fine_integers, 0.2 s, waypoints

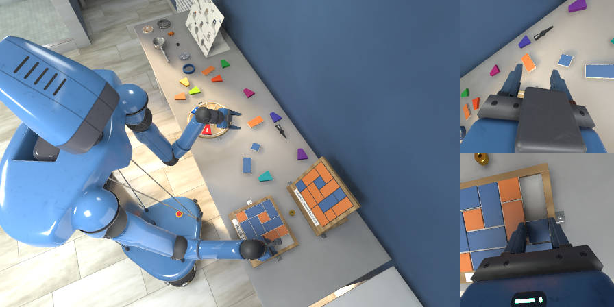R 655 -185 860, 45 24 -86, 47 -88 0, 46. L 482 408 1013, 71 34 -62, -3 -86 -50, 59. Base. Camera 514 -481 2178, -4 51 -86, 100 5 -2
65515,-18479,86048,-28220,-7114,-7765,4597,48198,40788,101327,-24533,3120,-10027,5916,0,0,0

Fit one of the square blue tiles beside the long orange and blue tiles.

65521,-18475,86108,-28201,-7124,-7890,5897,48194,40798,101324,-24534,3120,-10028,5916,-4,6,3
